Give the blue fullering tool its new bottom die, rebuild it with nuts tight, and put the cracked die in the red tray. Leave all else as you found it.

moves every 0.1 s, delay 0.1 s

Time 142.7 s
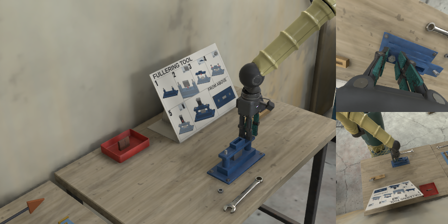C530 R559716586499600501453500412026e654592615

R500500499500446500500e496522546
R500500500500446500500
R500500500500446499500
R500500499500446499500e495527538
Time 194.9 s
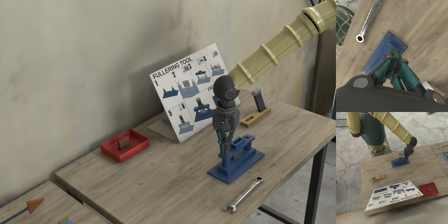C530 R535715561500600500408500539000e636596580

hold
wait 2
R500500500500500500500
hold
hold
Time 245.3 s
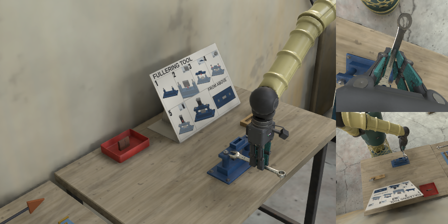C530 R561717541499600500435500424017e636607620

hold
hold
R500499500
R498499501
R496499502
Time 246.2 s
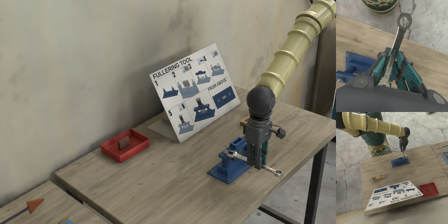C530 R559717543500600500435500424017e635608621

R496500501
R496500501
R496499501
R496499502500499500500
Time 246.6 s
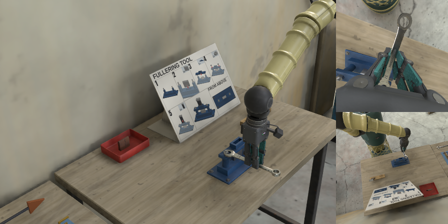C530 R557717544500600500434500425017e634609621

R495499502
R496500501
R498500500
hold
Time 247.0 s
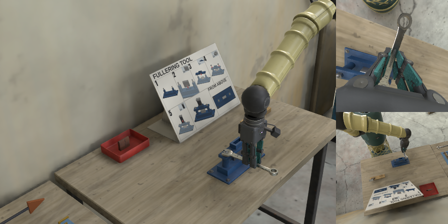C530 R556717544500600500435500424017e634609621

hold
R497499496500504500500
R494499493500509500500
R491499489500514501500e496497485
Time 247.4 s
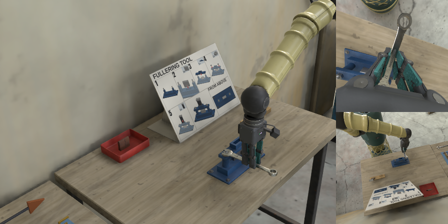C530 R554717543500600501430501429017e633609618

R488499488500517501500
R486499488499518501500
R485499488499519501500
R484499489499519501500e495498481
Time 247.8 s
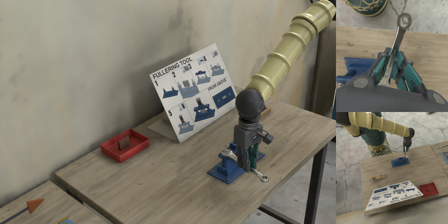C530 R550717539501600501415501447017e631608612

R483499490499518501500e494499482
R482499491499518502500e495499482
R481499492500519502500e495500482
R480499494500519502500e495500482
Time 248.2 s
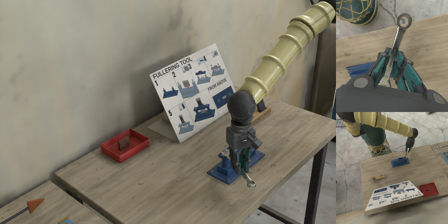C530 R543717536501600501403501476017e628607601

R480499495499519502500
R479499496500519502500
R478499497500519502500
R478499499500519502500
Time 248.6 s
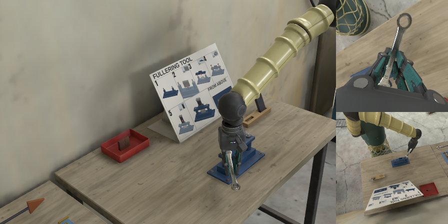C530 R536717535502600500400502503017e625608594

R478499500500519503500e496502486
R478499502500519503500e495503488
R477499504500519503500
R477499505500520503500
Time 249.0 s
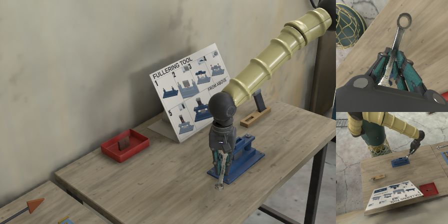C530 R529717536502600500405502530017e623609589

R477499507501520503500
R478499508501520503500
R478499510501520503500e496503490
R478499512501520503500e496503491
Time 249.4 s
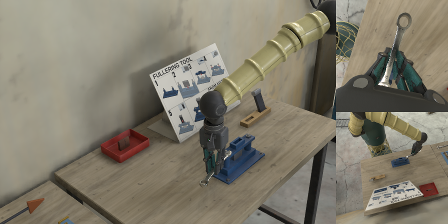C530 R523717538502600499415502552017e621610585

R479499513501520503500e497502490
R480499515502521503500e498501490
R480499516502521503500
R482499516502519503500
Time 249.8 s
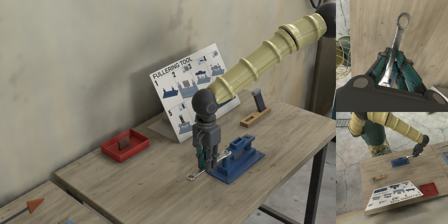C530 R517717543502600499434503575017e619612583

R485499515502516503500
R487499514502513503500
R488499512502511503500
R490499510502508503500
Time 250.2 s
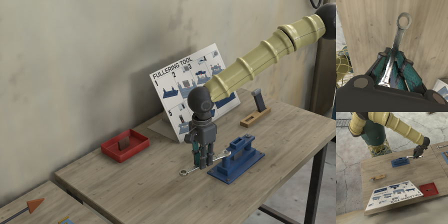C530 R515717546502600498446503584017e618613581

hold
R492499508
hold
R492499509502505503500
R490499511502508503500
R489499514502510503500
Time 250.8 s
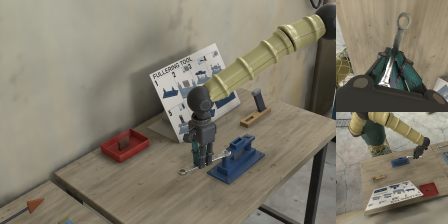C530 R514717546502600498448502585017e618613581

R489499515502510502500
R490499515502510502500
R491499513
hold
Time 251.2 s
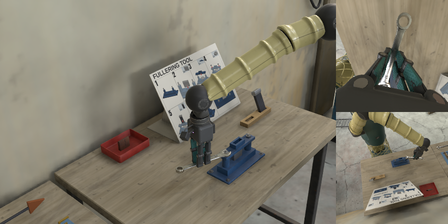C530 R513717548502600498455503589017e618613580

hold
R493499508503503503500
R495499506503501503500
R496499504502500502500
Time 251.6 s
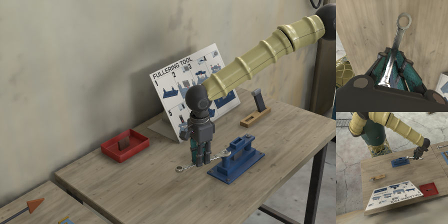C530 R513717548501600499456502590017e618613580

R497499502502499502500
R498499500501498502500
R499499498501497502500
R499499497501497501500e499501503
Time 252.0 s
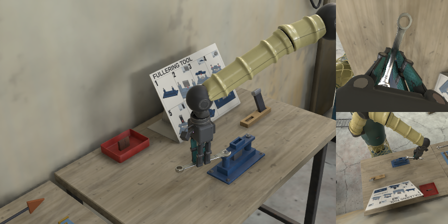C530 R513717548500600499454501589017e619612579

R497500495501497501500e497504506
R494500493e495506502
R492500492e493508498
R490499490e491510500
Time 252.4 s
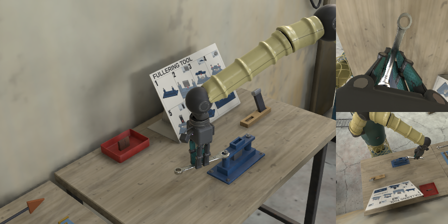C530 R512717545500600500452500588017e618613580

R491499491e492510499
R494500494
hold
hold
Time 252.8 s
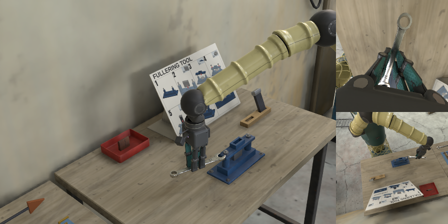C530 R508717542500600500451500587017e615617579

R501499501
hold
hold
R500489500500496500500
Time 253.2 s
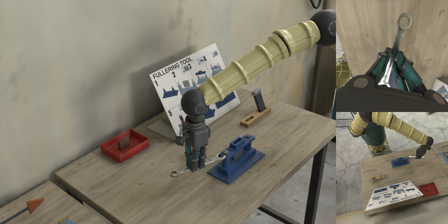C530 R508717542500600500451500587017e615617579

R501480500500489500500
R504475499500476500500
R509477497500464499500e504496521
R518485496500458499500e506495527
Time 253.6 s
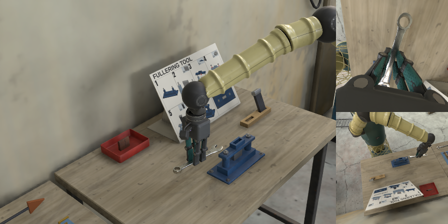C530 R510708542499600500425499566017e617615584

R527494494500456500500e510492528
R533498492500456500500e511493528
R534498492500456499500e510495528
R533499493500457499500e508498528
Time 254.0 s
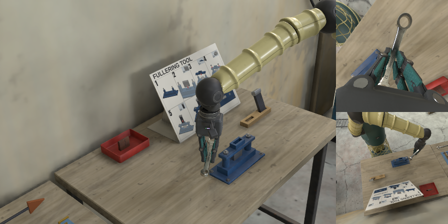C530 R521706539499600500401499514017e621612593

R533500493500457499500e507500528
R534499492500456499500e506502528
R533499492500456499500e505504527
R532501493500456499500e503507526
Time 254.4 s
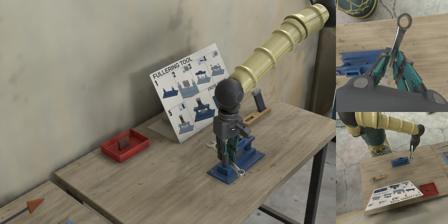C530 R537706535499600500418499443017e626612608

R529504493500456499500e500510525
R524509494500456500500e496515523
R519514495500457500500e492520521
R513521497501457499500e487525519
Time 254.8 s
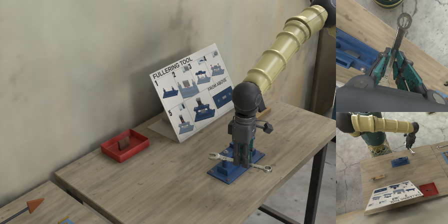C530 R548710532499600500470500405017e625618619

R507526498501456499500e484529516
R503530499500456500500e483532515
R501532500500457500500e483533514
R500532500500458500500e484533512
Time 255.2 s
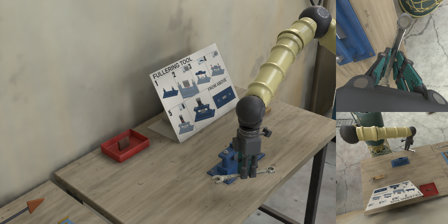C530 R550723532500600500535500406017e617631625

R500531499500461500500e486531509
R500526499500470500500e489525507
R501520500500481500500
R501517500500491500500
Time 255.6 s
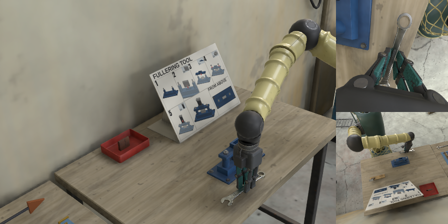C530 R550734532500600500573500431017e612642628

R500515500
R500509500
R500503500500500501500
hold
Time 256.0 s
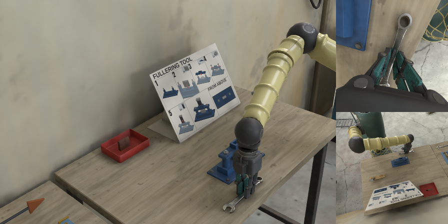C530 R550739532500600500574500433017e611644628

hold
R500500500500500500516
hold
hold
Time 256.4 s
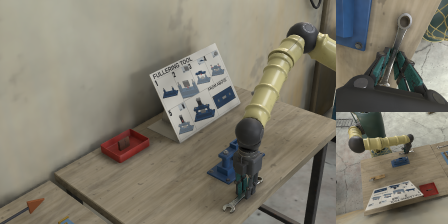C530 R550739532499600500575501433034e611644628

hold
R500494500
R500483500500499500500e503497503
R501469500500496499500e506491503
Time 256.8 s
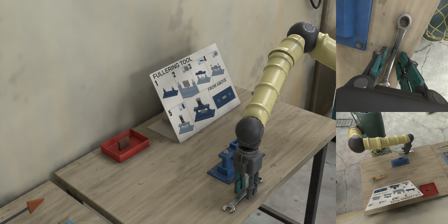C530 R550736532499600500575501434033e612643628

R501458501501491499500e509485501
R502451506503487499500e511483502
R504451513503485499500e514484508
R507456524503484499500e518485516
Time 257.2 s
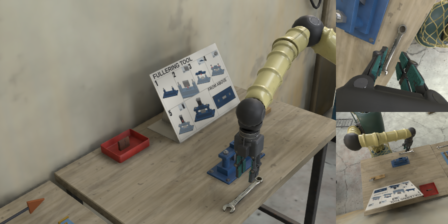C530 R551716535500600503585501448033e617636630

R510464535504483499500e521489523
R512474543504484499500e524493530
R514484548504485499500e526497535
R515490550503486499500e527500536
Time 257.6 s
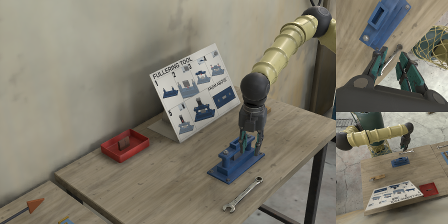C530 R555705549500600507594502467033e625633639

R514493551503486500500e529503537
R514494552504487500500e531504537
R515494551504487500500e531505535
R515494551504487500500e533506534
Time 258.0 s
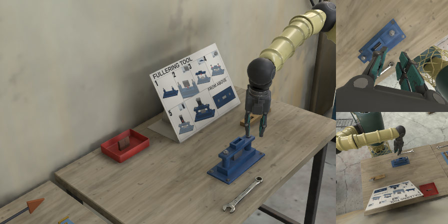C530 R563701574498599512599504490033e641634659

R515494551503487500500e535506533
R514494551503487500500e535508532
R515494551504487500500e536509531
R514495551504487500500e537510529
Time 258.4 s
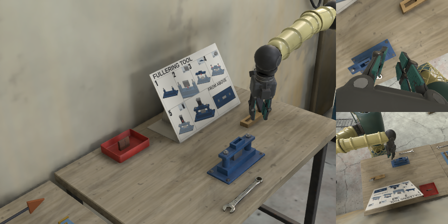C530 R569699593495599515600504507033e653637669

R515495551503487500500e538510527
R515494551503487500500e539512526
R514494550504487500500e539513524
R514494550504487500500e539513522
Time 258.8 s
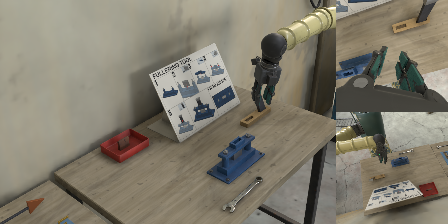C530 R576696615491598518596504527033e670642682

R514494550504487500500e538514520
R515494550503488500500e539515519
R514494550503488500500e539515517
R514496550504487500500e539516515
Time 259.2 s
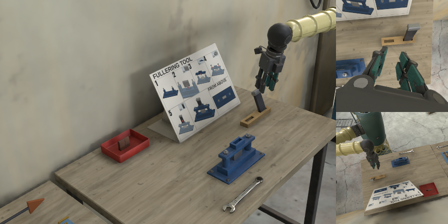C530 R583693640486597520588503547033e692650692

R513500550504486500500e538519514
R508509546504485501537e533521513
R502523538503484501500e525523511
R497530526503487501500e516522509
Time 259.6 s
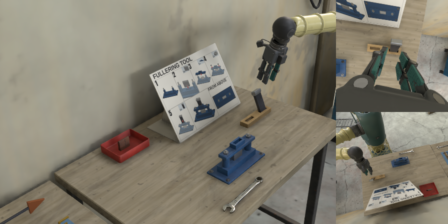C530 R587698660481596521575501566033e706659698

R495527514502491501500
R496517504501494501500
R498507500
hold
